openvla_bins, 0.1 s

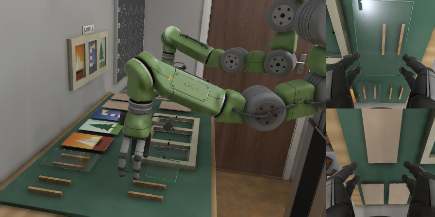R 1 -87 1360, -14 92 35, -15 33 -93, 106, tips 18 -61 147, 18 61 147, -18 61 147, -18 -61 147. L -76 144 773, -12 93 35, -16 33 -93, 95, tips 18 57 147, 18 -55 147, -18 -55 146, -18 56 146. Base. Camera 489, 7 -93 -35

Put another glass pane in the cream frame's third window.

128 128 128 128 128 128 215 128 128 128 128 128 128 128 128 128 128 128 128 131 123 141 128 128 128 163 128 128 128 128 128 128 128 128 128 128 128 128 128 128 128
